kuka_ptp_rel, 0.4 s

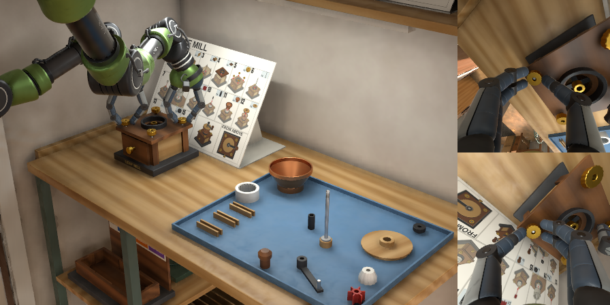R joints -32 34 59 -30 -83 -109, 607 65 125, -13 9 -99, -78 61 15, 22, tips 0 -20 145, 12 19 146, -12 19 146. L joints -4 2 105 17 -81 147, 497 176 124, -13 9 -99, 78 -61 -16, 21, tips 0 21 146, 12 -17 147, -12 -17 147. Torso joints 783. Base. Camera -571 -1283 880, 64 63 -44, 70 -72 -3

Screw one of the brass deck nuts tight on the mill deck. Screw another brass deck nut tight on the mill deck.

R: PTP_REL {A1 -0.48, A2 2.36, A3 -4.05, A4 -4.10, A5 -8.46, A6 18.42}
R: GRIP(0.5)
R: SET_thumb({thumb_x 0.0, thumb_y 9.4, thumb_z -4.8})
R: SET_index({index_x 0.0, index_y -8.0, index_z -2.6})
R: SET_middle({middle_x 0.0, middle_y -9.2, middle_z -3.0})
L: PTP_REL {A1 1.66, A2 1.08, A3 -1.18, A4 9.72, A5 -5.86, A6 -19.51}
L: GRIP(0.0)
L: SET_thumb({thumb_x 0.0, thumb_y -9.7, thumb_z -4.2})
L: SET_index({index_x 0.0, index_y 8.8, index_z -3.6})
L: SET_middle({middle_x 0.0, middle_y 7.9, middle_z -3.0})
